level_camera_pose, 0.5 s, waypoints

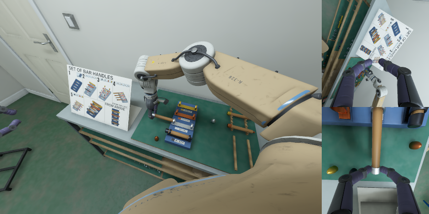R -38 540 414, 5 100 -2, -34 0 -94, 17, tips 0 -16 145, 0 17 146. L -437 281 202, 22 67 71, -34 -64 70, 14, tips 0 16 146, 0 -15 147. Base. Head -26 49. Camera 1411, 0 75 66, 100 0 0
R490635354505600498466500406017t500500500i500500500 L391570301522567571466436570014t500500500i500500500 B500500500 E500500

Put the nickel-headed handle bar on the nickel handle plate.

R501635350506600498466500406002t500528484i500459474 L391570301522567571467436570014
